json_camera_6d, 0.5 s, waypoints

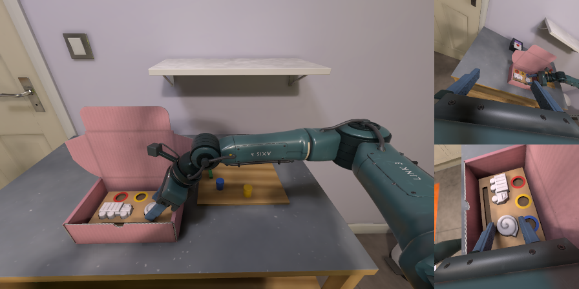R -157 153 466, -64 67 38, -2 -51 86, 51. L -456 27 105, 10 2 99, 97 -22 -10, 110. Base. Head -21 31. Camera 416, 0 -86 -51
{"right": {"position": [-0.157, 0.153, 0.466], "rotation": [-0.769, -0.544, -0.336, -0.016, -0.510, 0.860], "gripper": 0.051}, "left": {"position": [-0.456, 0.027, 0.105], "rotation": [-0.215, -0.976, 0.041, 0.971, -0.218, -0.096], "gripper": 0.110}, "base": [0.000, 0.000, 0.000], "head": [-0.366, 0.540]}

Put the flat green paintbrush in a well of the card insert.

{"right": {"position": [-0.117, 0.119, 0.445], "rotation": [-0.792, -0.559, -0.246, 0.094, -0.510, 0.855], "gripper": 0.051}, "left": {"position": [-0.456, 0.027, 0.105], "rotation": [-0.215, -0.976, 0.042, 0.971, -0.218, -0.096], "gripper": 0.110}, "base": [0.000, 0.000, 0.000], "head": [-0.364, 0.540]}
